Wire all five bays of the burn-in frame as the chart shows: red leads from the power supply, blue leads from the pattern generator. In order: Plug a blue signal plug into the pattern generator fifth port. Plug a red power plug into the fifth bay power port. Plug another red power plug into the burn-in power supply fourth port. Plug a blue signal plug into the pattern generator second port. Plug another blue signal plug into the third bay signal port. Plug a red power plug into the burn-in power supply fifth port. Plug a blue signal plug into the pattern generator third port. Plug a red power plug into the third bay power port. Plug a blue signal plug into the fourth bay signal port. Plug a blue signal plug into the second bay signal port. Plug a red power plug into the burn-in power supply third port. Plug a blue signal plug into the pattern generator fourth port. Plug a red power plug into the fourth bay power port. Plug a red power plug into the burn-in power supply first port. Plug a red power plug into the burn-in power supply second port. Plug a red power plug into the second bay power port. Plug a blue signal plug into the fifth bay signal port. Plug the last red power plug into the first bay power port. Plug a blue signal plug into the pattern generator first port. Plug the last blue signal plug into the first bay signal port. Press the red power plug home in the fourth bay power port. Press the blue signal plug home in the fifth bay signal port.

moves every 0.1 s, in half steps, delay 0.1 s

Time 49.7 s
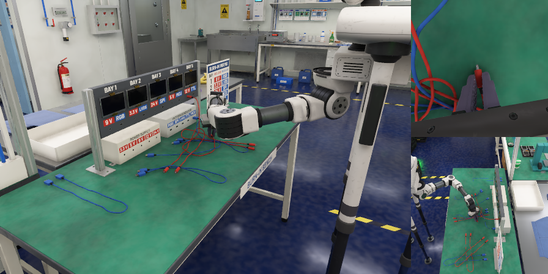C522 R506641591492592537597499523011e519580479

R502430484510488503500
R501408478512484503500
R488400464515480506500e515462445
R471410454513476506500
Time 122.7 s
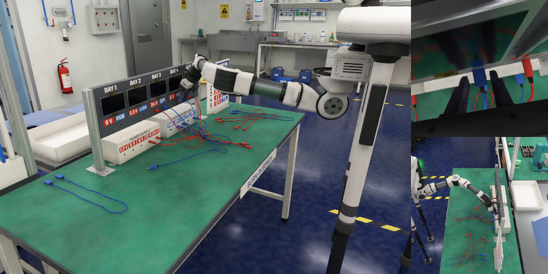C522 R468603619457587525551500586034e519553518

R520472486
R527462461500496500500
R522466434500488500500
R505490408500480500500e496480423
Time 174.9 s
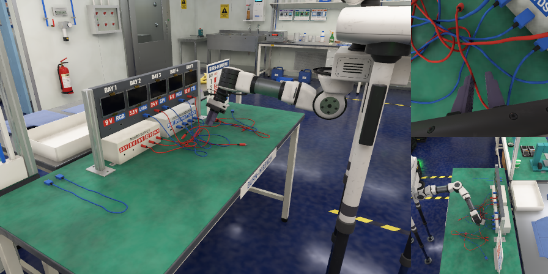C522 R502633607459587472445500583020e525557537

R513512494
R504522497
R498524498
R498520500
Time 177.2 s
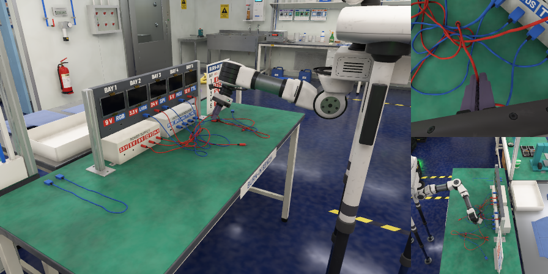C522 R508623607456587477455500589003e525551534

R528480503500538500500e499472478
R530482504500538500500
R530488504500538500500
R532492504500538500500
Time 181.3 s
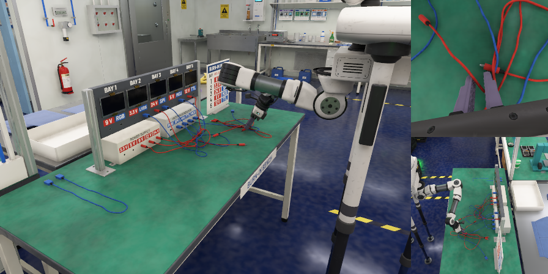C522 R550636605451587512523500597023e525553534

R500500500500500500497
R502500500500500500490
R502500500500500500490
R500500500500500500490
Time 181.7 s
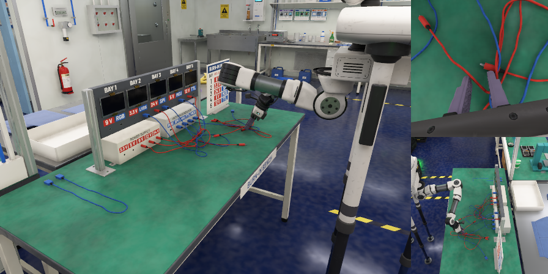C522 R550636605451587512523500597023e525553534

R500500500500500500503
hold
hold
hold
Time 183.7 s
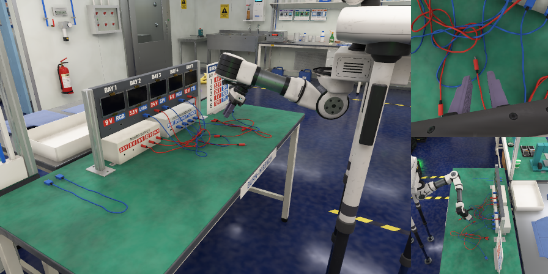C522 R519619593451587491481500598026e521544516

R465580490500486500500e491544509
R480566496500492500500
R488544497
R494522497
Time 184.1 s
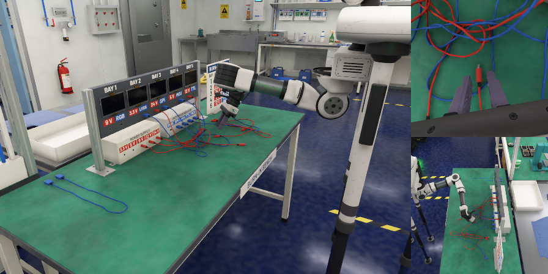C522 R514632592452587487475500597026e520551517

hold
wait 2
R500500500500500500495
hold
hold
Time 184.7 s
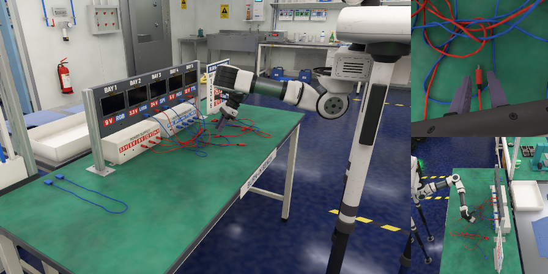C522 R513633591452587487475500597021e519552517

hold
R500502500500502500500
R498506498500508500500
R499514496500516500500
R497520494500524500500
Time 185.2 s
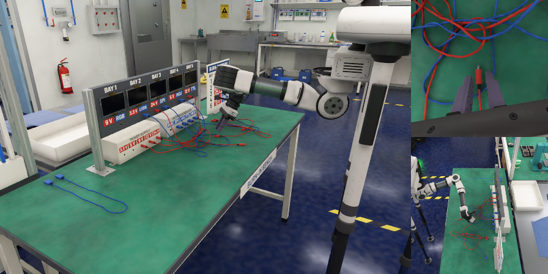C522 R513634591452587488477500597021e519552516

R497522496500522500500
R497522496500514502500
R496522498500506500500e500504500
R498522500
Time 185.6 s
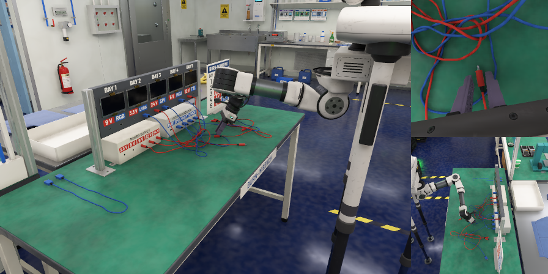C522 R513639590450586495490500600021e518554513

R498516502500502500500
R500510500
hold
hold
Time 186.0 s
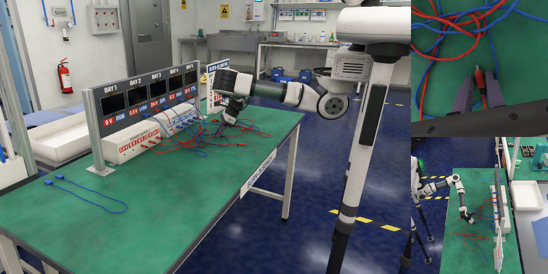C522 R512641590450587496491500600021e518555513

R500500500500500500479
hold
hold
hold
hold
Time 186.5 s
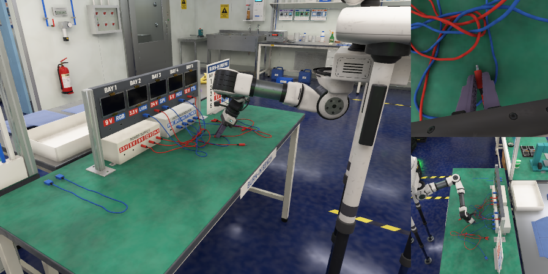C522 R512641590450587496492500600011e518555513

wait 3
R512492501
R526482503500502500500
R538456505500508500500
R538434505500516500500e507456491
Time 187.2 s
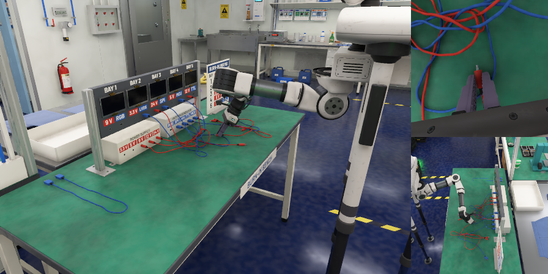C522 R516639591450587496493500600011e519554514

R513418508500522500500e509444477
R480420512500526500500e508450465
R442430513500526500500e506464454
R416442514500524500500e504476454
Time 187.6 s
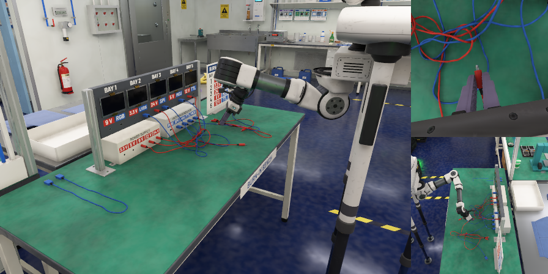C522 R514622593450587505510500599011e520543507

R402448514500522500500e501486458
R400450514500522500500e502488466
R400448514502522502500
R402448514502522502500
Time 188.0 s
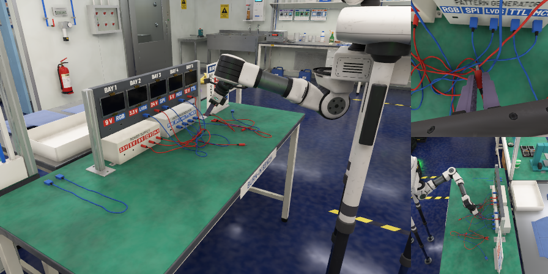C522 R497614595452587511523500597011e521541502

R402452514502524502500e498506484
R403456516500526502500e499504494
R411470519500526502500e496514503
R423486521500526500500e493524509
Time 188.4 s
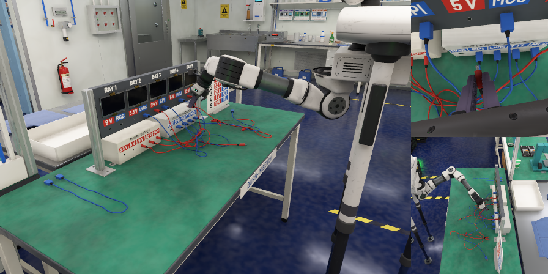C522 R478604598454587519539500592011e520541499

R443498519502520500500e493524511
R462500515502514502500
R476502513
R480500512
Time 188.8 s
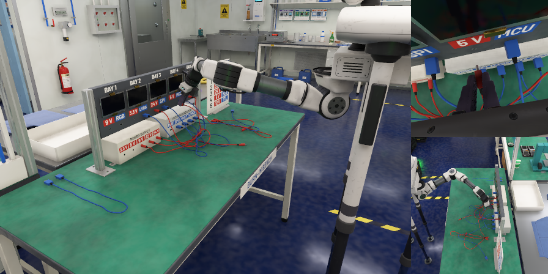C522 R467604602457587525551500586011e519546501

R489500509
R496500503
hold
hold
R496500501498500500500
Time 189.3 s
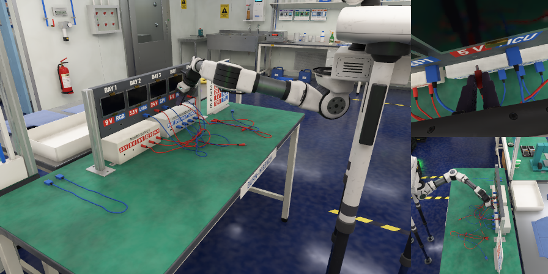C522 R465604603457586526551500586011e519547503

R491498505496500500500
R489498509496500500500
R489500509
R487500506
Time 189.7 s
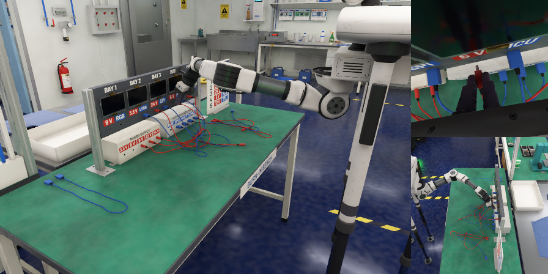C522 R463604604457587524551502586011e519547506

R487500506
R485500508
R485500508
R483500510
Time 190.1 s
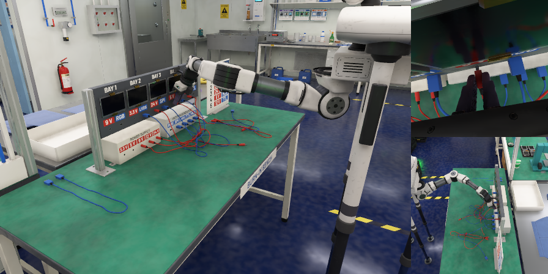C522 R461604605457587523551502586011e519549508

R481500510
R480500512
R480502512
R485500508
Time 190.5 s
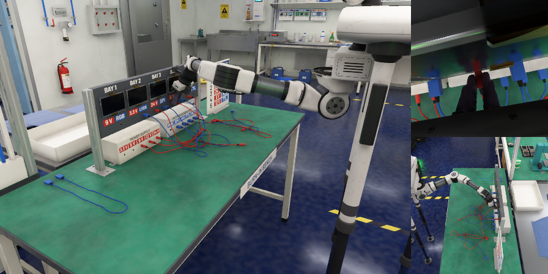C522 R460604606458588523551502586011e519550510

hold
R494500503e500492498
R500500500
hold
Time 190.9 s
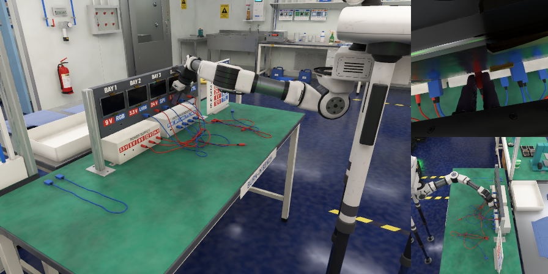C522 R460604606458588523551502586011e519548509

R500500500
R500500500
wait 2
R500500500500500500515
hold
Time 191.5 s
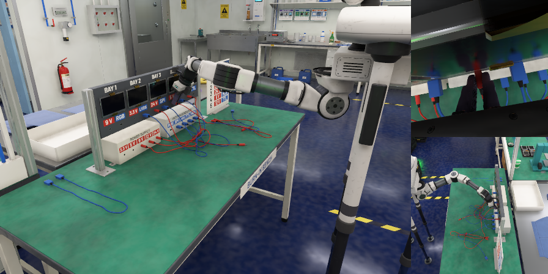C522 R460604606457587524551502586011e519548509

hold
hold
hold
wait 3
R509488495
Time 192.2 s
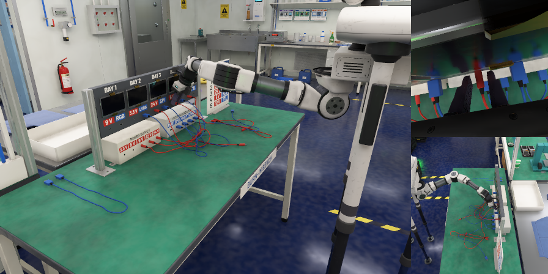C522 R460604606457587524551502586026e519548509

R524474489502500500500
R548458486502502500500
R572458489502504500500e509462461
R593478502502510500500e508468467
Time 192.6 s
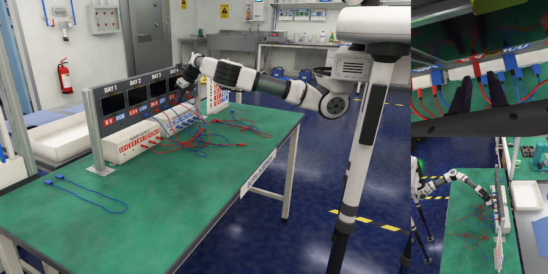C522 R468597604457587525552501586026e520543503

R607506517502514498500e506478483
R608524538500516498500
R600530553498516498500
R592532568498516500500e500510550
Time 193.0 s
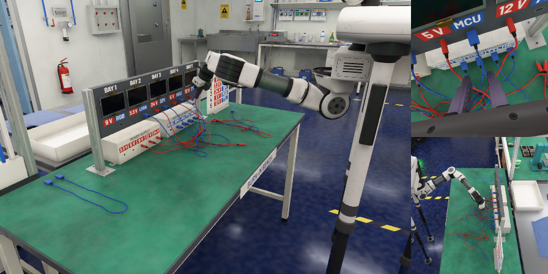C522 R489599610460586530560500580026e521541503

R585534579500518500500e502510563
R578534586500518500500e503518571
R571534590500518498500e506522579
R569536591500518498500e510524580
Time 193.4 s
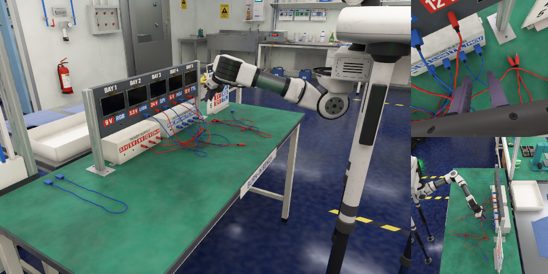C522 R504606627464587534569500572026e521544517

R565538589500518500500
R552556581500518500500
R532576568502518500500
R508592549502516500500e505556541
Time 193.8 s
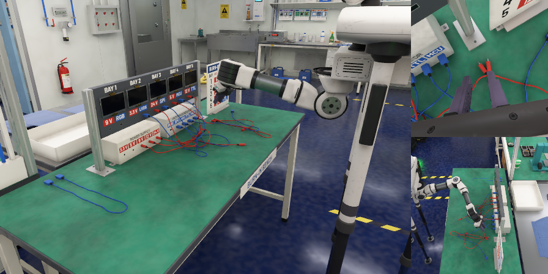C522 R515617643469587538578500563026e524553532

R492592533502514500500e503550527
R488572519e502540518
R491550511
R493526505
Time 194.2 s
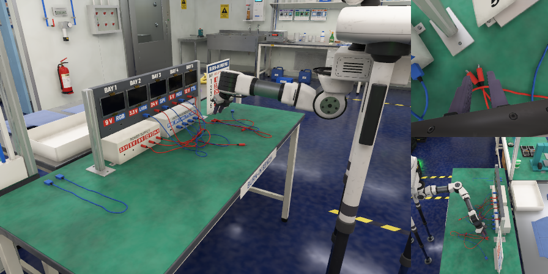C522 R514632648471587541581500558026e524561536

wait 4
R500500500500500500492
hold
hold
hold
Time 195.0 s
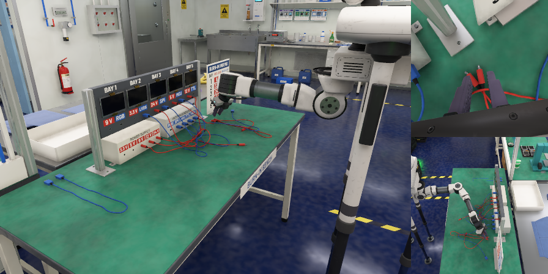C522 R513633648471587541581500558025e524562536

hold
hold
R500500502
R493506509496500498500
R488514519493500495500
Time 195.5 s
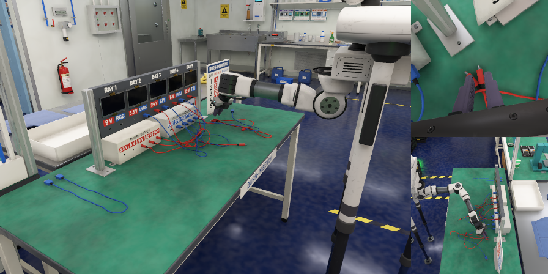C522 R513634649471587540581500558018e525562537

R481522526489500493500
R478528530489498493500
R483528522493498495500
R491526511
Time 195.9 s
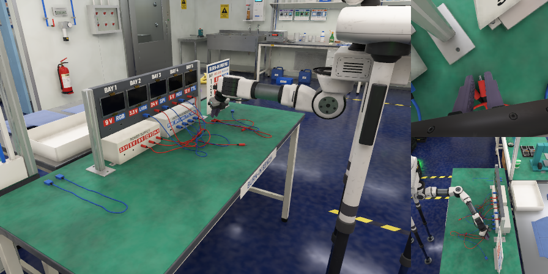C522 R509639654476591534581500559018e529568546

R498520500
R503516494
R510510487
R513504479
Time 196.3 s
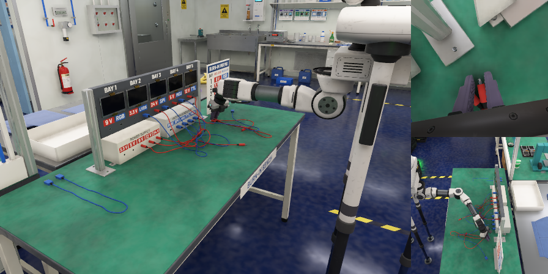C522 R510642653475591534581500559018e528569545

R515500478
R515500480
R510500487e497486492
Re498492500
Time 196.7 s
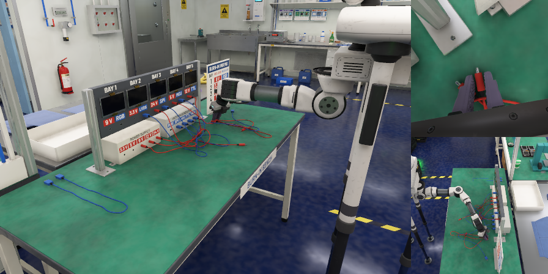C522 R512642649475591534581500559018e526568542

hold
hold
hold
hold
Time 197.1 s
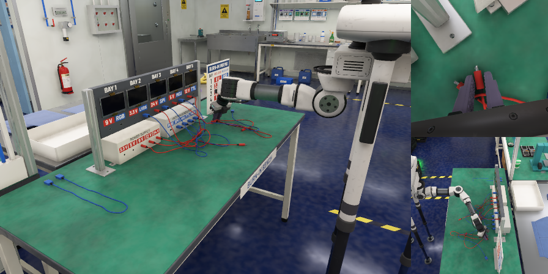C522 R512642649475591534581500559018e526567542

hold
R500500500500500500482
hold
hold
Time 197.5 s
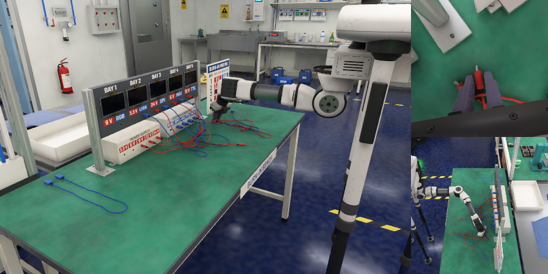C522 R512642649475591534581500559018e526567542

hold
hold
hold
hold
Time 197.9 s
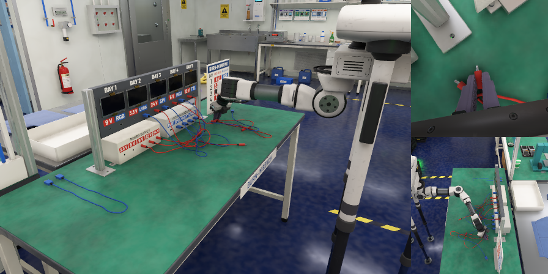C522 R512642649475591534581500559010e526567542

hold
hold
R503484494
R507464489502498502500
R515434480505494505500
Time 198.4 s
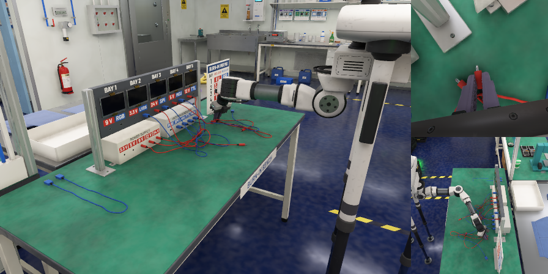C522 R513639648475591534581500559010e526566540

R520412470507492505500
R517400460507490505500e486436448
R508402451507492505500e489434444
R488420432505494505500e487442430
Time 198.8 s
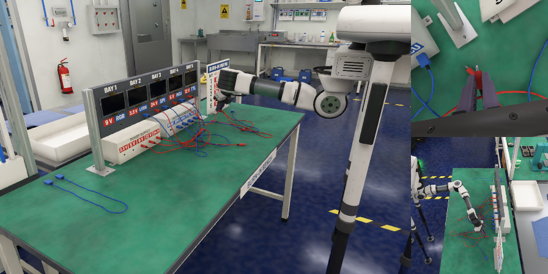C522 R516621641469587537577500564010e523554531

R468438415502496502500e483456411
R450464403500496500500e482474401
R440480400e485486397
R436488399500498500500e489490394
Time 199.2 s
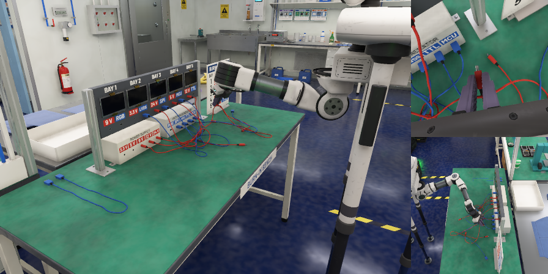C522 R508612623467587538575500566010e520548512

R436490397500498500500e497488399
R436492397498494500500
R434494397498492500500
R434496397500490500500e509500408
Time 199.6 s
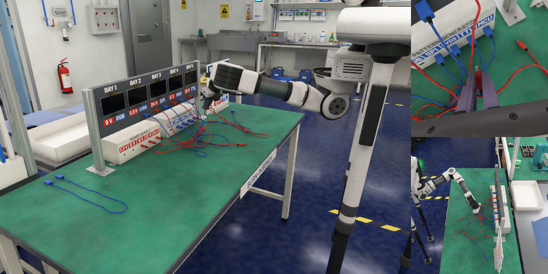C522 R495610603466587536573500568010e520547492

R434498397500490500500e515496411
R436500397500490500500e518496418
R436500397500490500500e520504420
R436500397500490500500e521506426
